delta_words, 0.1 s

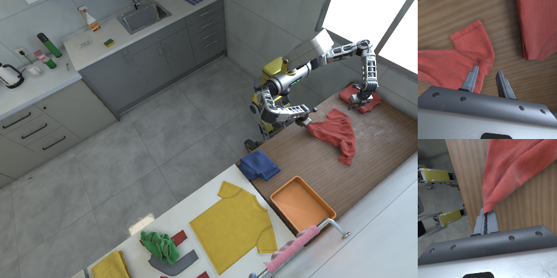R 482 1254 804, 22 97 14, 55 0 -83, 3. L 832 1217 882, 0 100 1, 100 0 1, 40. Base. Camera 1345, -12 86 50, 99 14 0

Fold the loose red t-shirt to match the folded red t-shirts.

R right 0 open 2 L right 4 down 17 away 4 ccw 6 B500500500
